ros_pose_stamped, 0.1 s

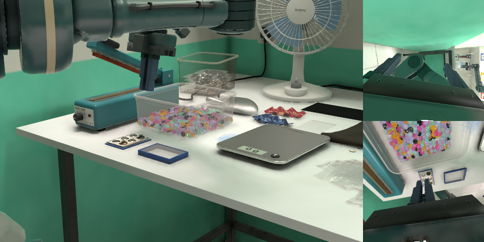R 350 -460 870, -8 16 -98, -87 -50 -1, 8. L 78 344 513, 80 -57 -18, -8 -41 91, 110. Base. Camera -788 -144 1125, 91 -32 -28, -33 -94 0
right_pose: {position: {x: 0.3501, y: -0.4599, z: 0.8700}, orientation: {x: -0.861, y: 0.500, z: 0.076, w: 0.048}}
right_gripper: {position: 0.0078}
left_pose: {position: {x: 0.0785, y: 0.3435, z: 0.5126}, orientation: {x: 0.738, y: 0.213, z: 0.397, w: 0.502}}
left_gripper: {position: 0.1100}
base: {forward: 0.0000, left: 0.0000, turn_left: 0.000}

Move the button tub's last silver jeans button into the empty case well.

right_pose: {position: {x: 0.3733, y: -0.5136, z: 0.8692}, orientation: {x: -0.865, y: 0.497, z: 0.051, w: 0.034}}
right_gripper: {position: 0.0089}
left_pose: {position: {x: 0.0785, y: 0.3435, z: 0.5125}, orientation: {x: 0.738, y: 0.214, z: 0.397, w: 0.501}}
